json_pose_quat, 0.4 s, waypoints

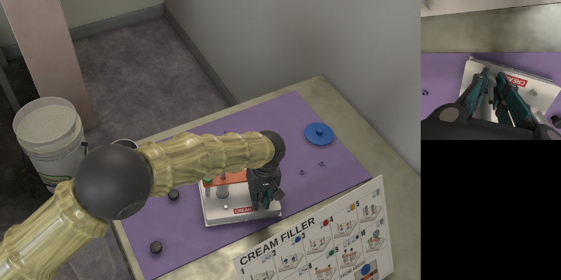R 871 -361 67, 1 0 -100, -82 58 -1, 17. Base. Camera 306 -736 1132, 45 45 -77, 71 -70 0
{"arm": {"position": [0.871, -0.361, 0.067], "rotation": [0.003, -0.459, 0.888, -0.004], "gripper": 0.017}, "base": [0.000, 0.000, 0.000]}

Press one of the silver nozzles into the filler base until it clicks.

{"arm": {"position": [0.872, -0.361, 0.046], "rotation": [0.000, -0.459, 0.888, 0.000], "gripper": 0.000}}
